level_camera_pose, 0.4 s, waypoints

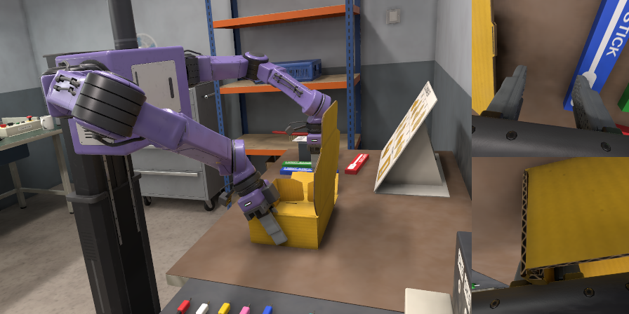R 63 418 800, 45 87 -19, 38 0 92, 14. L 231 404 1202, 0 100 0, 38 0 92, 55. Base. Camera 443, -3 27 96, 100 9 0
R516605450545587481538500592014 L558601551500600500538500592055 B500500500

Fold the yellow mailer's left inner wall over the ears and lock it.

R516606449546586481538500592010 L558602550500600500538500592055
